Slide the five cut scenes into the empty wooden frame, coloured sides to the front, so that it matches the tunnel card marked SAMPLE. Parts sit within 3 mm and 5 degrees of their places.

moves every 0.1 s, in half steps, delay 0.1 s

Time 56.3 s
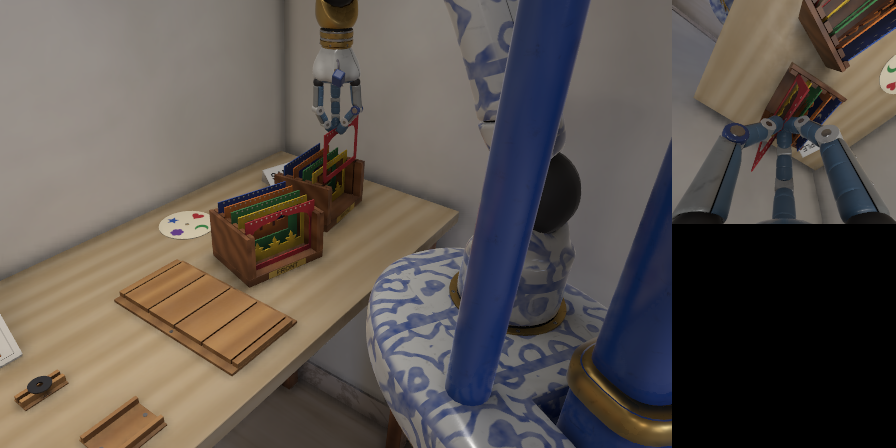C531 R503597503503600499412503547000t500491647i506504646m494504646e534505436

R502544499502500503500
R502556499503500505500
R502562499506500510500
R502560499509500513500
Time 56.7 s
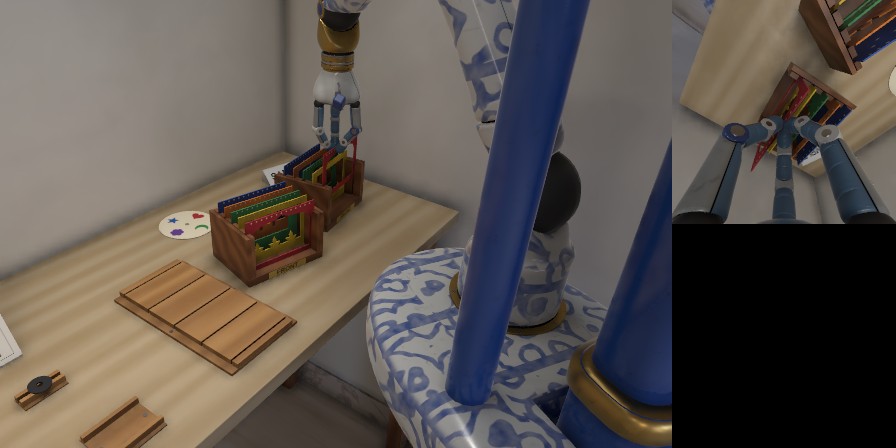C531 R503607503500600500412500547000t500491647i506504646m494504646e533506437

R502546496
R502528499502500506500
R500514500
hold
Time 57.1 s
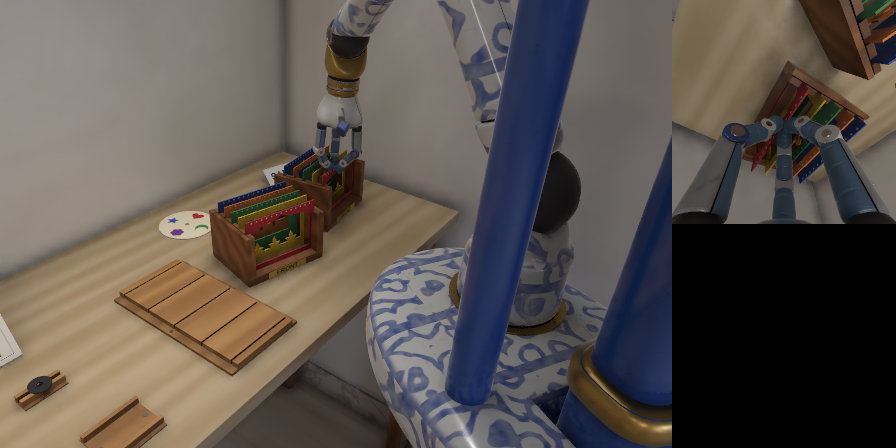C531 R503616503493600503412493547000t500491647i506504646m494504646e533507440

hold
hold
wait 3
R500498500502500503500t500504498i495497497m505497497
R500494500504500507500t500501500i499500500m501500500
